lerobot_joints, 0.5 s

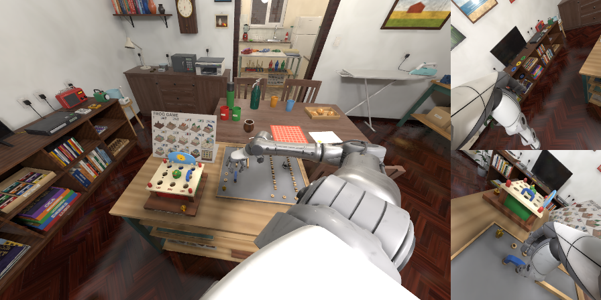R joints -6 72 -14 114 78 -44 -21, 473 -460 83, 0 0 -100, 75 66 0, 28, tips 15 29 134, 25 73 135, 7 73 135, -11 43 71. L joints 119 128 -87 132 -86 84 -137, 353 418 492, -1 0 -100, -97 -26 1, 104, tips 9 10 133, 25 -112 135, 6 -113 135, -11 -113 131. Torso joints 794. Base. Head -42 42. Camera 114 -56 719, 55 -50 -67, -67 -74 0
{"right_j1.pos": -6.2, "right_j2.pos": 72.1, "right_j3.pos": -14.4, "right_j4.pos": 114.4, "right_j5.pos": 78.0, "right_j6.pos": -44.4, "right_j7.pos": -21.4, "right_grip.pos": 27, "right_thumb_x.pos": 14.9, "right_thumb_y.pos": 28.6, "right_thumb_z.pos": 134.5, "right_index_x.pos": 25.4, "right_index_y.pos": 72.8, "right_index_z.pos": 135.1, "right_middle_x.pos": 6.9, "right_middle_y.pos": 73.1, "right_middle_z.pos": 135.1, "right_ring_x.pos": -10.8, "right_ring_y.pos": 43.0, "right_ring_z.pos": 71.2, "left_j1.pos": 119.0, "left_j2.pos": 128.5, "left_j3.pos": -87.2, "left_j4.pos": 132.5, "left_j5.pos": -85.7, "left_j6.pos": 84.2, "left_j7.pos": -137.2, "left_grip.pos": 100, "left_thumb_x.pos": 8.8, "left_thumb_y.pos": 9.9, "left_thumb_z.pos": 133.1, "left_index_x.pos": 24.9, "left_index_y.pos": -112.5, "left_index_z.pos": 134.8, "left_middle_x.pos": 6.5, "left_middle_y.pos": -112.6, "left_middle_z.pos": 135.3, "left_ring_x.pos": -11.4, "left_ring_y.pos": -113.2, "left_ring_z.pos": 131.3, "t1.pos": 793.7, "forward.pos": 0.0, "left.pos": 0.0, "turn_left.pos": 0.0, "pan.pos": -42.0, "tilt.pos": 42.1}

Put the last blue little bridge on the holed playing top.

{"right_j1.pos": -5.8, "right_j2.pos": 70.1, "right_j3.pos": -16.0, "right_j4.pos": 112.9, "right_j5.pos": 75.6, "right_j6.pos": -43.6, "right_j7.pos": -20.9, "right_grip.pos": 28, "right_thumb_x.pos": 14.8, "right_thumb_y.pos": 28.7, "right_thumb_z.pos": 134.5, "right_index_x.pos": 25.4, "right_index_y.pos": 72.8, "right_index_z.pos": 135.1, "right_middle_x.pos": 6.8, "right_middle_y.pos": 73.4, "right_middle_z.pos": 135.0, "right_ring_x.pos": -10.8, "right_ring_y.pos": 43.0, "right_ring_z.pos": 71.2, "left_j1.pos": 119.0, "left_j2.pos": 128.5, "left_j3.pos": -87.2, "left_j4.pos": 132.5, "left_j5.pos": -85.7, "left_j6.pos": 84.2, "left_j7.pos": -137.2, "left_grip.pos": 100, "left_thumb_x.pos": 8.8, "left_thumb_y.pos": 9.9, "left_thumb_z.pos": 133.1, "left_index_x.pos": 24.9, "left_index_y.pos": -112.5, "left_index_z.pos": 134.8, "left_middle_x.pos": 6.5, "left_middle_y.pos": -112.5, "left_middle_z.pos": 135.3, "left_ring_x.pos": -11.4, "left_ring_y.pos": -113.2, "left_ring_z.pos": 131.3, "t1.pos": 793.7, "forward.pos": 0.0, "left.pos": 0.0, "turn_left.pos": 0.0, "pan.pos": -42.0, "tilt.pos": 42.1}
